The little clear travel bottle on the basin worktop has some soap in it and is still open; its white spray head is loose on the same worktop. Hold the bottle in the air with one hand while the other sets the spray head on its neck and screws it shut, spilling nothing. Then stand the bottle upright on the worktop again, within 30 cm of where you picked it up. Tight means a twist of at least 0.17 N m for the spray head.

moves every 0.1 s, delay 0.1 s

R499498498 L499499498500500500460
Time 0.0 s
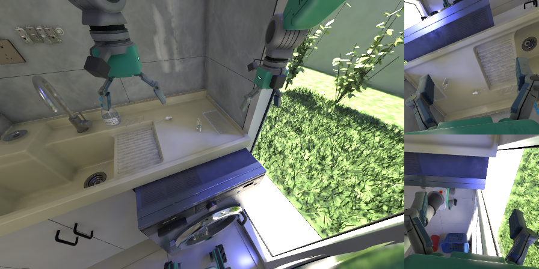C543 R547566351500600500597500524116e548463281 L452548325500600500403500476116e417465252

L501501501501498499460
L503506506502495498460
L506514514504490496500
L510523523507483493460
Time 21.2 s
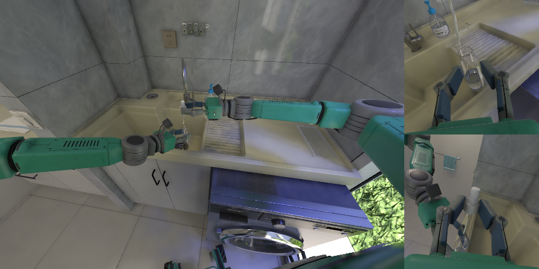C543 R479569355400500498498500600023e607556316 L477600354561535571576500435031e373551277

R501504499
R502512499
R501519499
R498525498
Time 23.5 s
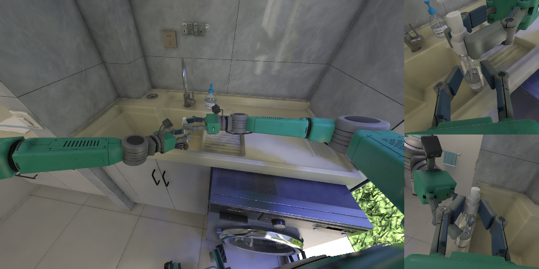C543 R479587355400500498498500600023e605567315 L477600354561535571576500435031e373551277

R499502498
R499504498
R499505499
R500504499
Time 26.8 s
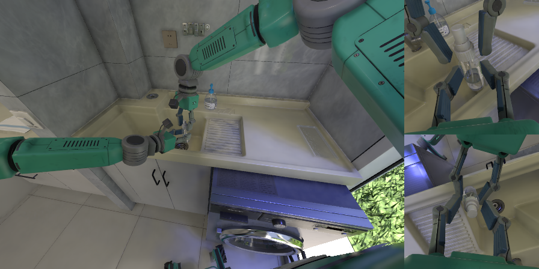C543 R478589355489599487419499559036e545498315 L477600354561534571576500435031e374551277

R500499498509468497500
R501499498508472498500
R501499498506479498500
R501498498503487499464
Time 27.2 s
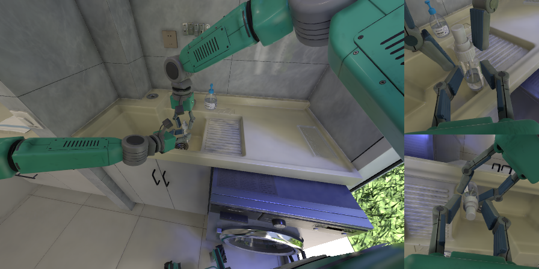C543 R478589355499600497402499518036e542497313 L477600354561534571576500435031e374551278

R501498498501494500500
hold
R501499499
hold
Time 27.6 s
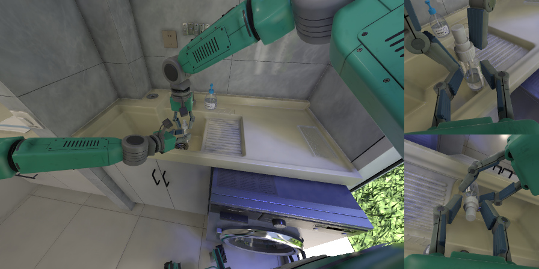C543 R478589355500600500400500505025e542496313 L477600354561534571576500435031e374551277

hold
hold
hold
R501498499500521500500
R501499499500543500500
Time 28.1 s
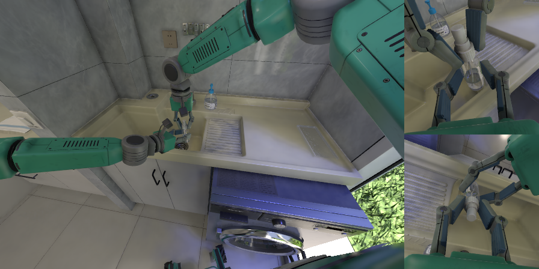C543 R478589355500600500400500505023e542496313 L477600354561534571576500435031e374551277

R500499499501552500500
R500499499501552500500
R501498499500552500500
R501499499500552500500
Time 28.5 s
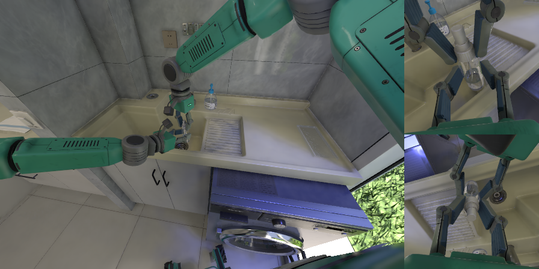C543 R477589355500600500426500567023e536493308 L477600354561534571576500435031e374551277

R501499499501552500500
R501499499501552500500
R501498499500552500500
R501499499500552500500
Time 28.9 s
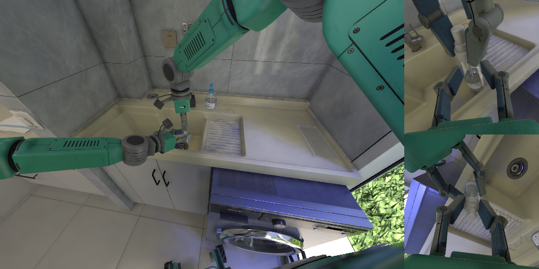C543 R478589355501600500494500600023e529490303 L477600354561534571576500435031e374551278

R501499499501553500500e491503497
R501499499501552500500e499504502
R501499499500552500500e500505504
R502499499500552501500e500504504
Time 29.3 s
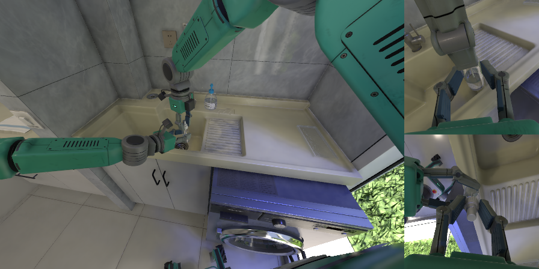C543 R478589355501600500565499576023e525489300 L477599354561534571576500435031e374551278

R501499499500553500500e499504502
R501499499500553500500e497505502
R501499499500553500500e498504502
R501499499501552500500e501504504
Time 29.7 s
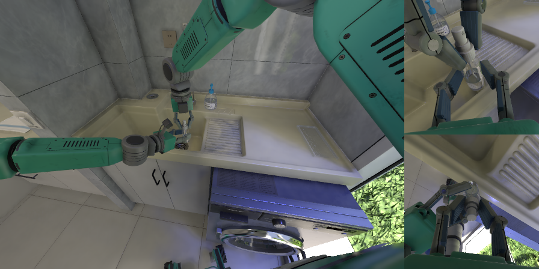C543 R478589355501600499600499509023e525490300 L477600354561534571576500435031e374551278

R501499499500552500500e501504503
R501499499500552501500e501504504
R501499499500553501500e499503502
R501499499500553500500e500504503
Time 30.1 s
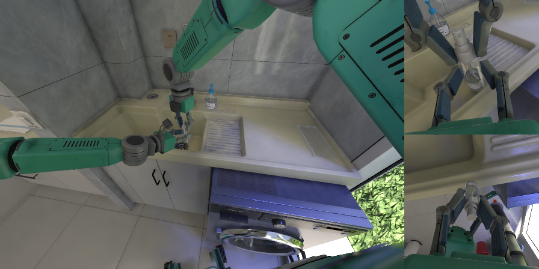C543 R478589355500600499578499438023e525490300 L477600354561534571576500435031e374551277

R501499499501553500500e500504502
R501499499501552500500e500504502
R501499499500552501500
R501498499500549501500
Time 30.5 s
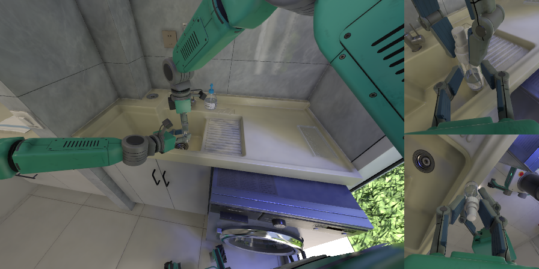C543 R478589355500600500513499401023e525489300 L477600354561534571576500435031e374551277

R500498499501531500500e490503496
R500499499501511500500
R501499499
hold
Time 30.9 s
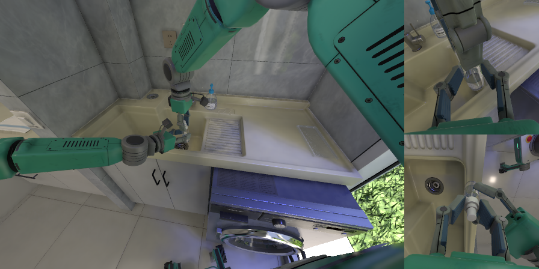C543 R478589355500600500466500406023e522489297 L477600354561534571576500435031e374551278

R501499499500500500510
R501498499
hold
hold
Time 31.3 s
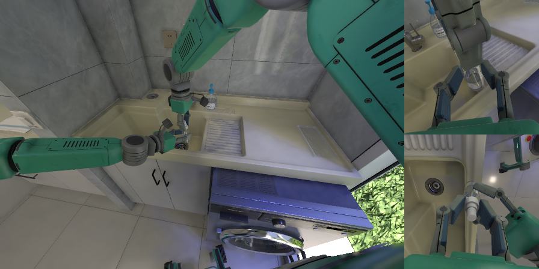C543 R477590355500600500466500406028e522489297 L477600354561534571576500435031e374551278

R502499499500496501500
R502499499500478501500
R502498499500459500500
R502498499500450500500
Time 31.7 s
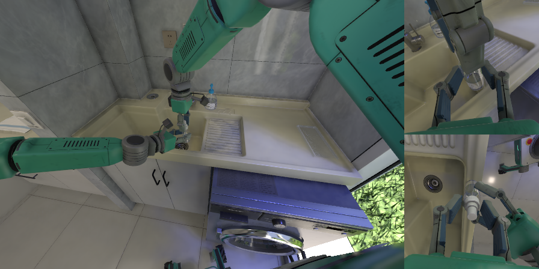C543 R477590355499600500478500402034e523489298 L477600354561534571576500435031e374551278

R502498499500449500500
R502498499500449500500e517509517
R501498499500448500500
R501499499500448500500
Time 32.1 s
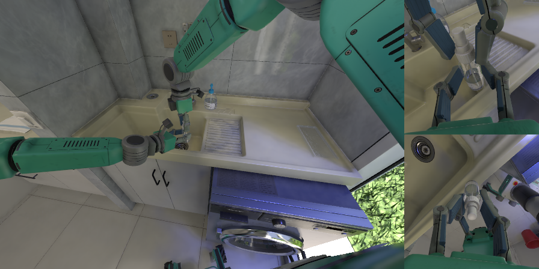C543 R478589355500600500550499413034e530490304 L477600354561534571576500435031e374551278

R501499499500448500500
R502499499500448500500e515513515
R502498499500449501500
R502499499500449501500
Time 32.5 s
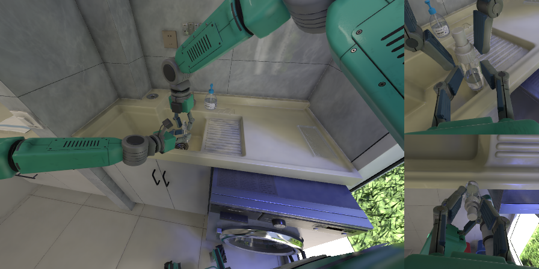C543 R478589355501600500596499473034e536493309 L477600354561534571576500435031e374551278

R501499499500448500500
R501498498500448500500e511516514
R501498498500449500500
R501499499500449500500
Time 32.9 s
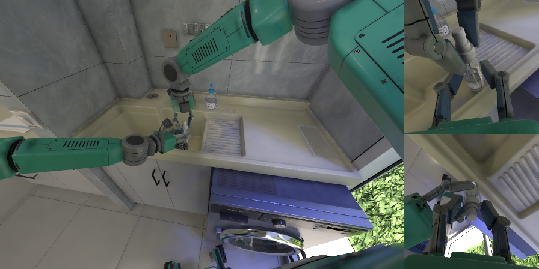C543 R477589355500600500588500547034e542497313 L477599354561534571576500435031e374551278

R501499499500448500500
R501499499500448500500e509516510
R502498499500448500500
R501499499500449500500
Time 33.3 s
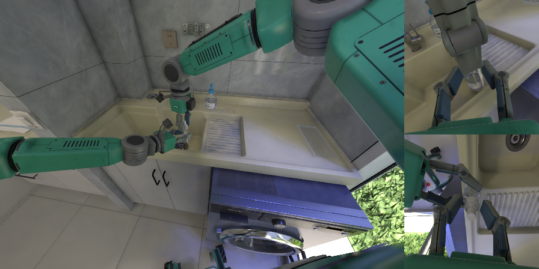C543 R477589355501600500532500595034e547502317 L477600354561534571576500435031e374551278

R501498499500448500500e507515508
R501499498500448500500
R501499499500448501500
R501499499500449501500e505515507
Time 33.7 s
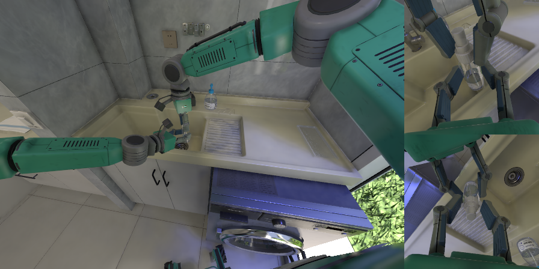C543 R478589355501600500458500591034e550507320 L477600354561534571576500435031e374551277

R501498499500449500500
R501499499500448500500
R500499499500452500466e502514505
R501499498501469500500
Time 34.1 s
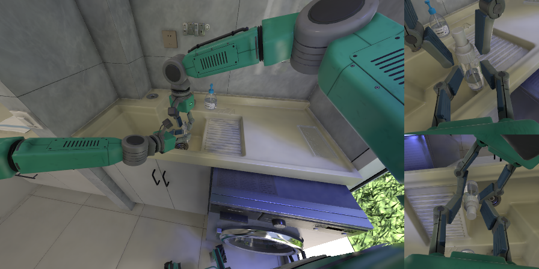C543 R477589355500600500407500537034e553511322 L477600354561534571576500435031e374551277

hold
R501498499500498500500
hold
hold
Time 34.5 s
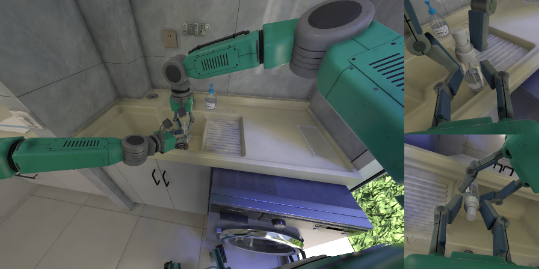C543 R477589355500600500401500510025e554513323 L477600354561534571576500435031e374551277

hold
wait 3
R502498499
hold
hold
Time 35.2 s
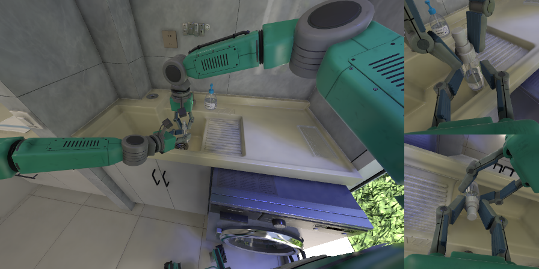C543 R478589355500600500401500510023e554513323 L477600354561534571576500435031e374551277

hold
R501498499500523500500
R501498499500545500500
R501498499500554500500e493494497
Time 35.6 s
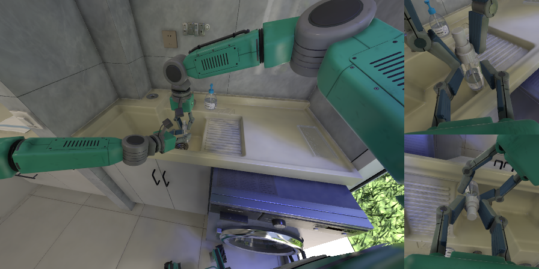C543 R478589355500600500405500532023e553512322 L477600354561535571576500435031e374551277

R501498499500555500500
R501499499500556500500
R501498499500555500500e491493495
R501498498500555500500
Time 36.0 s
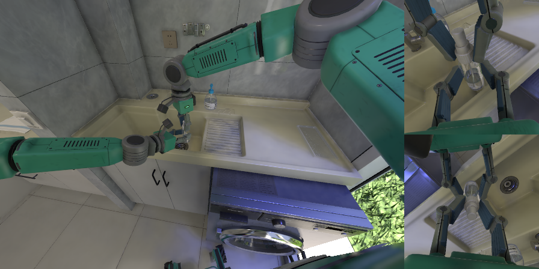C543 R478590355500600500457500590023e551507320 L477600354561535571576500435031e374551277

R501498499500555500500
R501498499500555500500e489492494
R501498499500555500500
R501498499500555500500e488494494
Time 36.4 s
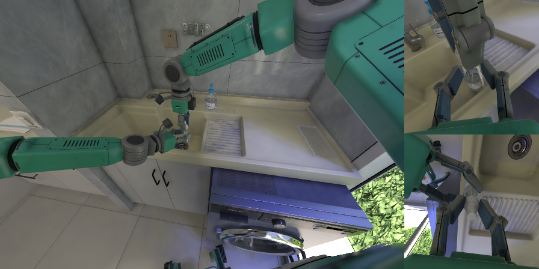C543 R478590355500600500536500593023e547502317 L477600354561535571576500435031e374551278

R501498499500555500500
R501498499500555500500
R501498499500555500500e486494493
R501498499500555500500
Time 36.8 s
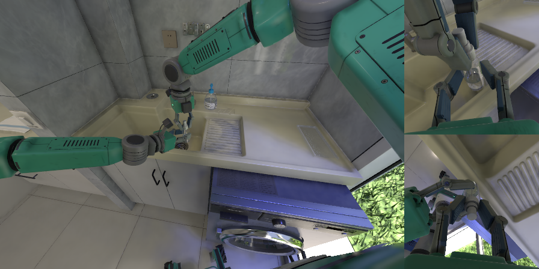C543 R478590355500600500592500538023e542497313 L477599354561535571576500435031e374551278

R501498499500555500500
R501498499501555500500e485495491
R501498499501555500500
R501498499500555500500
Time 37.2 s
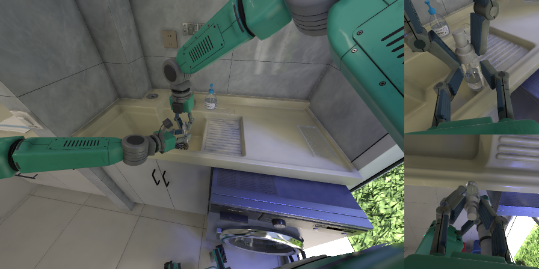C543 R478590355501600499591499460023e537494309 L477599354561534571576500435031e374551278

R501498499500554500500
R501498499501545500500
R501498499501536500500e490499494
R501498499501532501500
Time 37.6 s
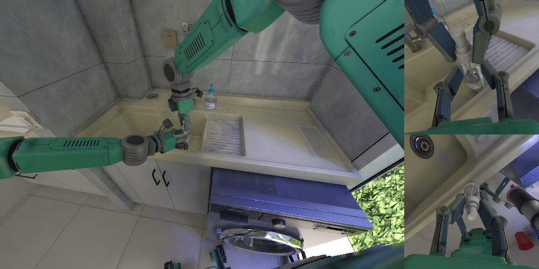C543 R478590355500600499543499410023e530491304 L477599354562534571576500434031e374551278

R502499499501531500500
R502499499501531500500
R501498499500531500500
R501498499500531500500
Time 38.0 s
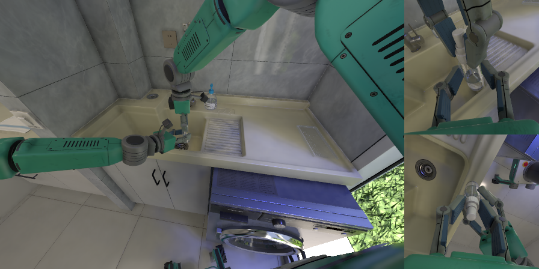C543 R478590355500600500499500400023e526490301 L477600354562534571575500434031e374551277

R502498499500529500500
R502499499501519500500
L501498499500498500500
R502499499500502500500
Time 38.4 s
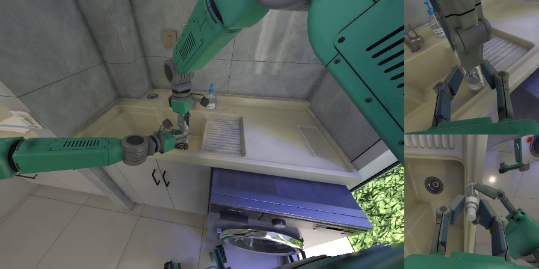C543 R478590355500600500467500405024e522489297 L477600354562534571575500434031e374551278

hold
L501498499500500500523
L501498499
hold
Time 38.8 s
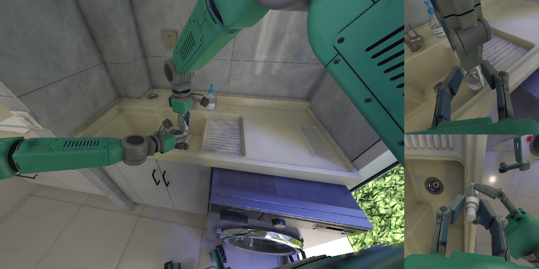C543 R478590355500600500467500406023e522489297 L477600354562534571575500434031e374551277

hold
R501498499
hold
R502498499 L501499498
R508498502e506504507 L497499494
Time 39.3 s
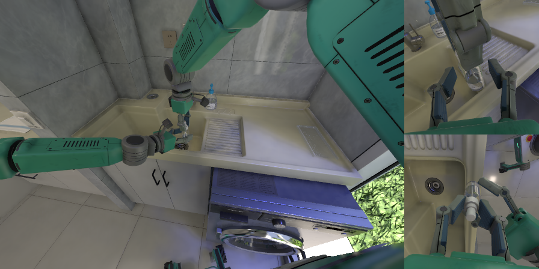C543 R478590355500600500466500406023e522489297 L477600354562534571576500435054e374551277

R516498506e511503510 L492499488
R528499511 L485499480
R540500513 L481498475
R548502510 L483499478
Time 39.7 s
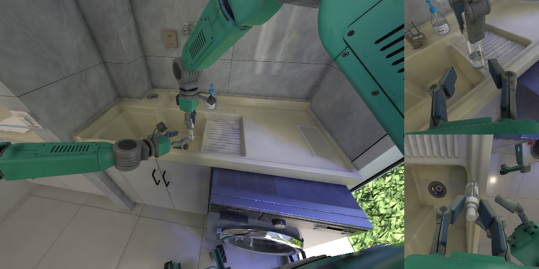C543 R486590359500600500466500406023e526488299 L472600348561534571576500435054e369551274

R551503506 L489499484
R553504503e530493509 L496499492
R554504502e532494509
R553504501e531496507
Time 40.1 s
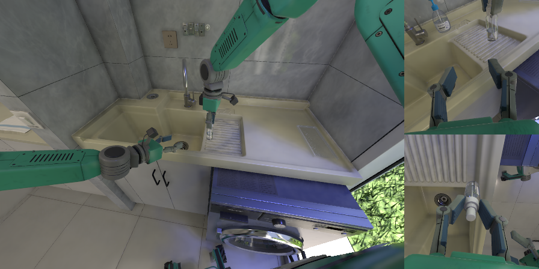C543 R508592361499600500466500406023e539484303 L467600342561534571576500435054e363552269

R552505501e529497506 L501499499
R552505500e529498506
R552504500e530499506
R552504500e531501505
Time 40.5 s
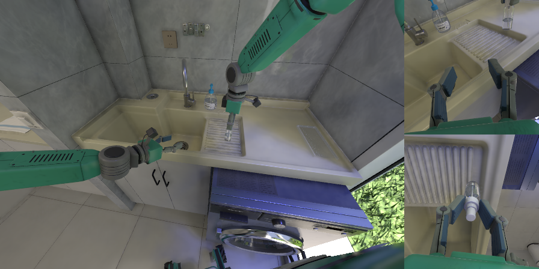C543 R529595362499600500466500406023e552481304 L467600342562534571576500435054e363552268

R553504501e531502505
R552505501e531504505
R551506501e531505505
R548509500e529508506
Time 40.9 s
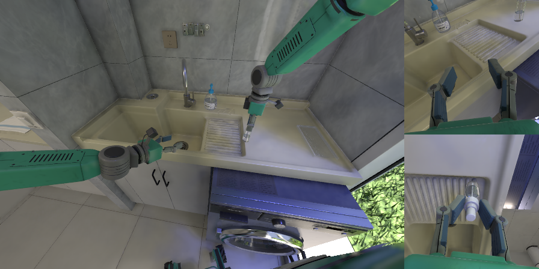C543 R551597362499600500466499406023e566481305 L467600342562534571576500435054e362552268

R544511501
R537516501
R531520502
R520519501
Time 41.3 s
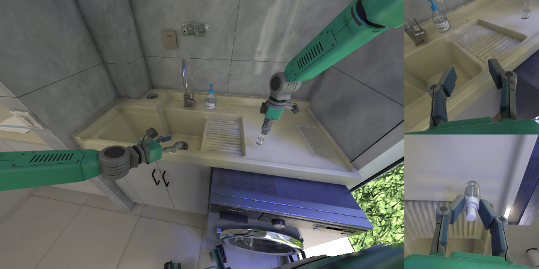C543 R568604363499600499466499406023e577484307 L467600342562534571576500435054e362552268

R510515499
R503509499
R500504499
hold
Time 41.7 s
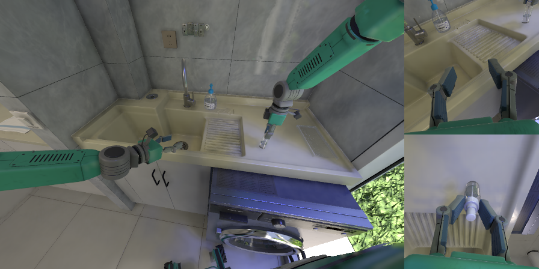C543 R573610363499600500466499406023e580489310 L467600342561534571576500435054e362552268

R498500498
hold
hold
hold
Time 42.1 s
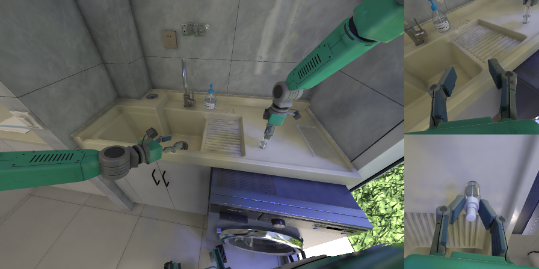C543 R573610363500600500466500406023e580489310 L467600343561534571576500435054e362552268

hold
R499500499500500500518
hold
hold
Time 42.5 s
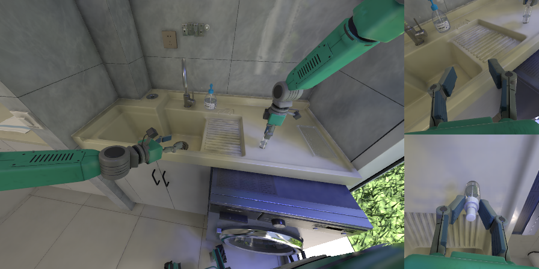C543 R573610363500600500466500406023e580489310 L467600343561534571576500435054e362552269

hold
hold
hold
R499493498
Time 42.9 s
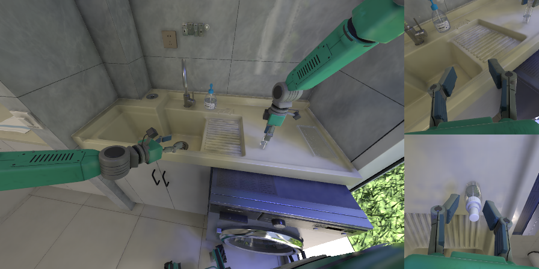C543 R573611363500600500466500406042e579489310 L467600342561534571576500435054e362552268

R499487498
R500477498
R500466498e506485487
R499458495
